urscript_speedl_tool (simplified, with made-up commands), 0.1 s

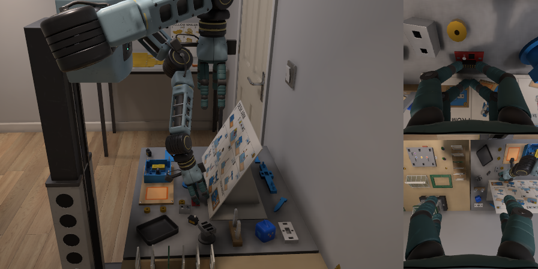R 25 280 811, 0 100 0, -7 0 100, 112, tips 19 -66 131, 19 66 131, -19 66 131, -19 -66 131. L 15 748 1071, 36 93 3, -7 0 100, 19, tips 19 15 130, 19 -21 131, -19 -8 129, -19 4 129. Base. Camera 1572, 1 43 90, 100 -2 0

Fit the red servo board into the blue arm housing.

right: speedl(in_tool([0.000, 0.000, 0.000, 0.00, 0.00, 0.00]), a=5)
right: rq_move(0)
right: set_thumb([0.000, 0.000, 0.000])
right: set_index([0.000, 0.000, 0.000])
right: set_middle([0.000, 0.000, 0.000])
right: set_ring([0.000, 0.000, 0.000])
left: speedl(in_tool([-0.033, 0.000, -0.084, 0.00, 0.00, 0.00]), a=5)
left: rq_move(245)
left: set_thumb([0.000, 0.000, 0.000])
left: set_index([0.000, 0.000, 0.000])
left: set_middle([0.000, 0.000, 0.000])
left: set_ring([0.000, 0.000, 0.000])
set_base([0.000, 0.000, 0.00])
